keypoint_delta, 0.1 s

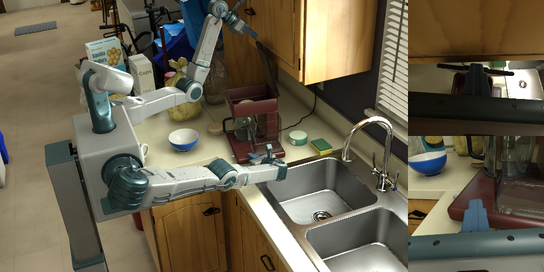R 106 1222 1801, -49 17 85, 87 1 50, 0. L 158 728 2003, 72 67 15, 20 1 -98, 0. Camera 1268, -5 52 85, 100 9 0

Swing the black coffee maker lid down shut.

R501503499500503501500503500 L539516506498502499498502499
